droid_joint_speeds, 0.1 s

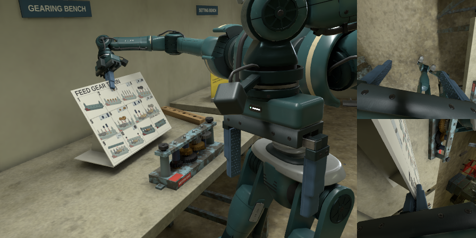R joints 117 80 -117 60 -47 101 -48, 408 -523 278, 8 64 -77, -56 67 50, 3. L joints -11 118 13 114 -64 80 -141, 369 380 290, 0 0 -100, 19 -98 0, 110. Torso joints 482. Base. Camera 594 650 492, -35 -89 -30, -92 39 -6

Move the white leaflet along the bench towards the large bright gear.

[-0.02, -0.04, -0.01, -0.02, 0.02, -0.01, 0.00, 1.00, -0.07, 0.02, 0.02, -0.05, 0.01, -0.02, -0.03, 0.00, 0.000, -0.169, -0.111, -0.01]
